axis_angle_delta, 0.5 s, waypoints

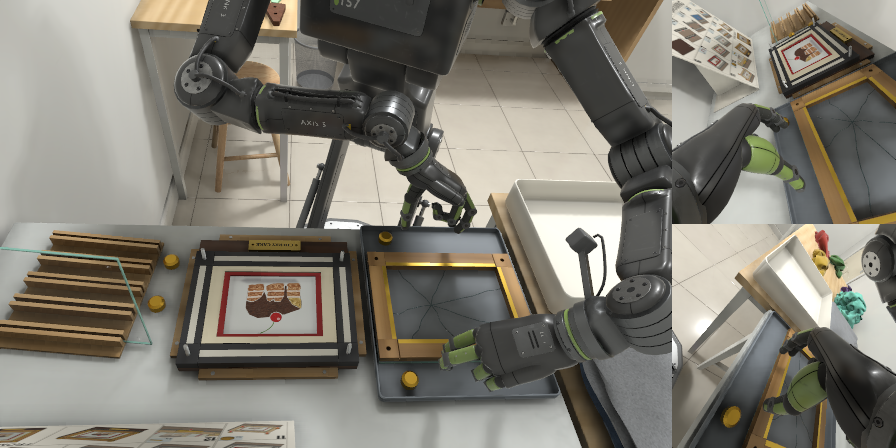R 257 203 873, 17 9 -98, -43 90 1, 73, tips 15 4 125, 24 89 126, 6 95 125, -10 40 66, -21 39 60. L 468 331 873, -18 -10 -98, -52 86 1, 78, tips 15 0 125, 24 -92 126, 6 -95 126, -10 -40 66, -21 -39 59. Base. Camera 828 210 1452, -64 -20 -75, -39 92 9

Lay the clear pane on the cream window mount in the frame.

right position: 4.6 -7.9 7.1; rotation: 0.11 0.09 -0.99 24.9; gripper: 3.7; thumb: 0.0 1.9 -0.1; index: 0.0 -1.4 -0.1; middle: 0.0 -2.3 0.0; ring: 0.0 0.0 0.0; little: 0.0 0.0 0.0
left position: -0.1 -0.1 2.0; rotation: -0.41 0.84 -0.36 0.1; gripper: 5.3; thumb: 0.1 -1.2 -0.1; index: 0.0 1.5 0.0; middle: 0.0 1.6 0.0; ring: 0.0 0.0 0.0; little: 0.0 0.0 0.0
base: 0.0 0.0 0.0
